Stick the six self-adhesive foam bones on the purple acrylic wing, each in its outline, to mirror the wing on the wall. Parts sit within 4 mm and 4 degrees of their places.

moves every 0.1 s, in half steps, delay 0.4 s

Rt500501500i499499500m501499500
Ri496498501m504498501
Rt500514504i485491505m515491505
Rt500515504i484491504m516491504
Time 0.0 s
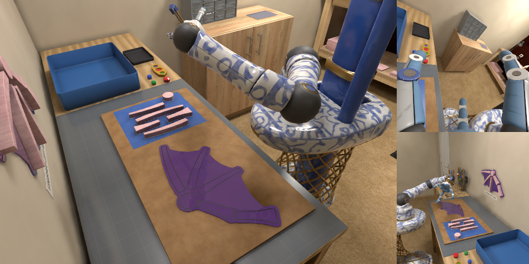C541 R492573476503529596600495498142t500418647i570541647m430541647e557584378

Rt500513503i486492503m514492503
Rt500509501i491495501m509495501
Rt500507501i492496500m508496500
Rt500507500i493496499m507496499
Rt500507499i494497499m506497499
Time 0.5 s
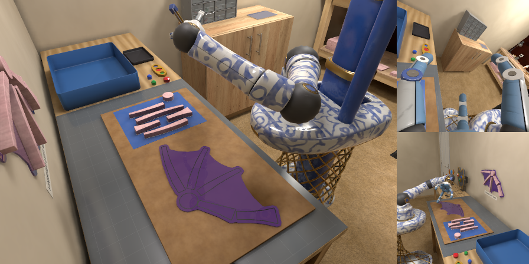C541 R492573476503529596600495498114t500433651i555532651m445532651e557584378

Rt500507499i494497499m506497499
Rt500509498i494497498m506497498
Rt500510498i495497498m505497498
Rt500511497i495497498m505497498
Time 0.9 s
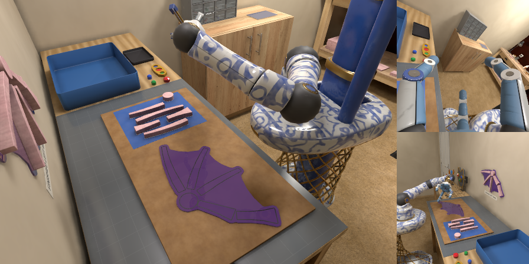C541 R492573476503529596600495498094t500442651i546527650m454527650e557584378

Rt500508498i495497498m505497498
R500506504498500500500
R498526516489502495500t500502499e489492505
R498560534471502486500e470480514
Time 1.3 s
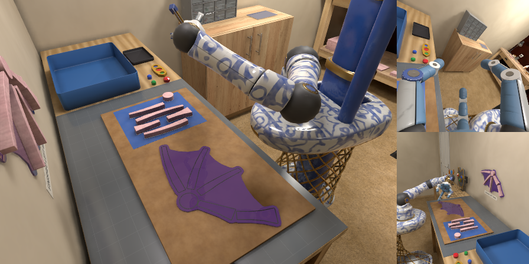C541 R492573476503529596600495498076t500454648i539523648m461523648e557584378

R496598550452502482500e452464526
R495632556434500480500e437456538
R496652550419494484500e427444553
R490654533410488493500e425432567
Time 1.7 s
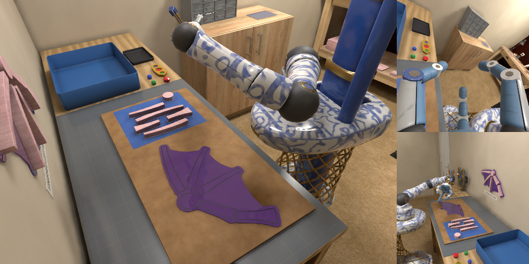C541 R491580479506538592599490498067t500459647i536521647m464521647e554582380

R482642514406484506500e425426581
R466618498408480523500e432426590
R453582492416478540500e441426598
R442544495431480552500e455430599
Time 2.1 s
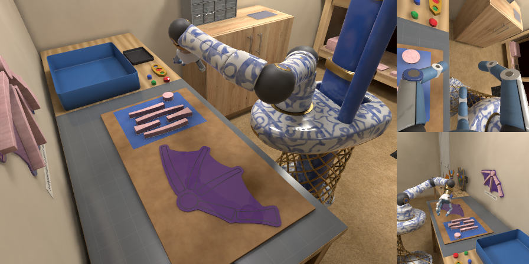C541 R490612489510580559597480510067t500459646i536521647m464521647e538571391

R439514502448484558500e468438595
R442492511463490556500e480446582
R453478518476494549500e488458567
R468478518485498536500e494470548
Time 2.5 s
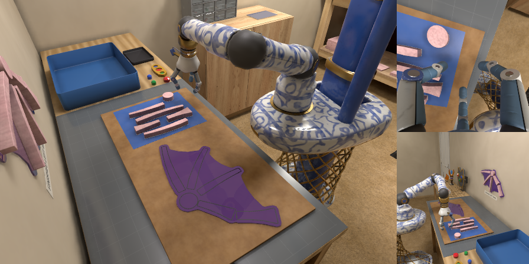C541 R480632486483598504595515528067t500459646i536521647m464521647e525557411

R482486512493500521500
R493494505499500510500
hold
hold
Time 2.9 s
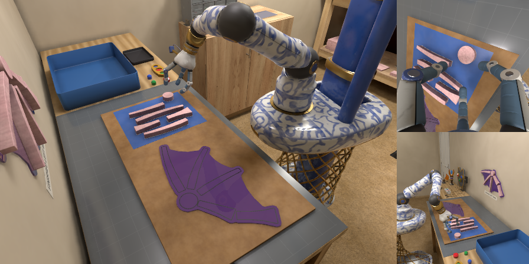C541 R469629489451586484582551526067t500459646i536521647m464521647e522548425

R482510500i499499500m501499500
R464524501498500500500t500504500i494496499m506496499
R453532504t500502500i499499500m501499500
R457532505t500504500i495497499m505497499
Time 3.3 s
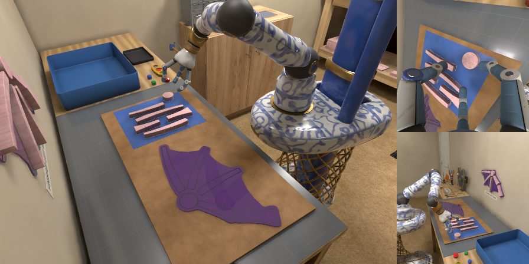C541 R468628489447583483579555526067t500459646i536521647m464521647e522547426

R475530503t500499500i502501500m498501500e481528504
R492528501
R500524500
R502518500
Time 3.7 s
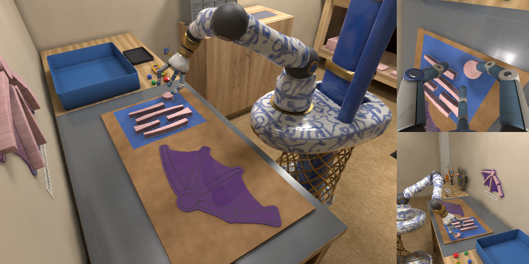C541 R459634490448583482580555525060t500461646i533519647m467519647e517552429

R500512500
R500506500
hold
hold
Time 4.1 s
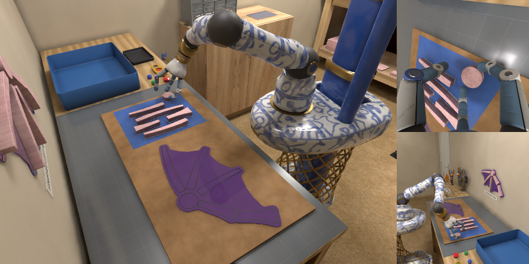C541 R458640490448583482579555525063t500460646i534520646m466520646e515556430

R500500500
hold
Ri496497500m504497500
hold
Ri496498500m504498500
Ri496498500m504498500
Rm505498500
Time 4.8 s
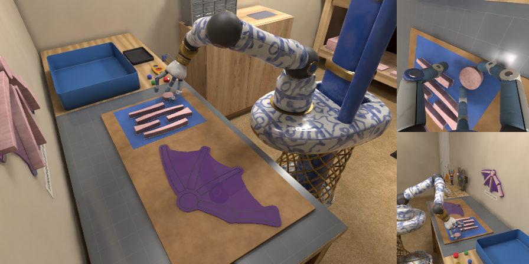C541 R458641490447583483579555525063t500460646i534520646m466520646e515556430

Ri496498500
Ri495498500m505499500
Rm506498500
Ri493499499m507498499
Ri492499498m508498498
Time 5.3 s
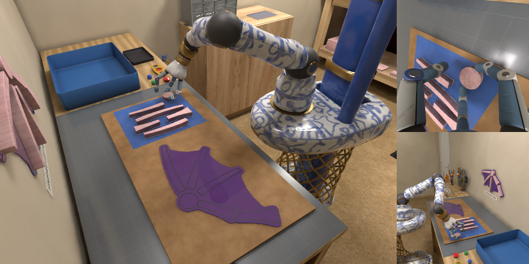C541 R459641490448583483579555525057t500460646i530517647m470517647e515556430

Ri491500498m508499498
hold
hold
R500490500
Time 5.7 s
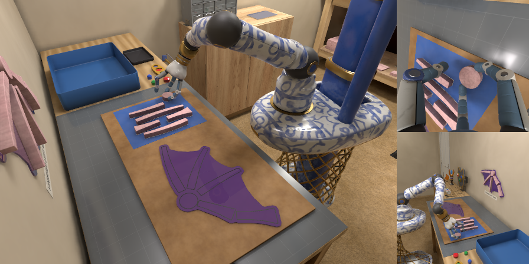C541 R458641490447583483579555525056t500460646i530516647m470516648e515556430

R500480500
R500468498
R501460494e515482490
R505460478e523480477
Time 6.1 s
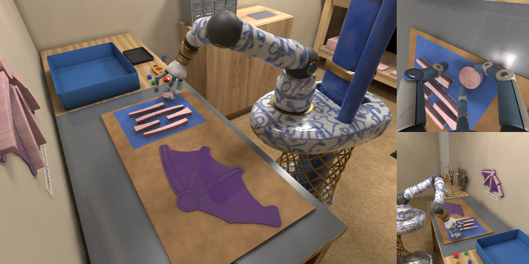C541 R458640490448583483579555525056t500460646i529517647m471516647e515556430

R510466455e533478460
R518478422e550478436
R524492392e567482418
R526498372e584484410
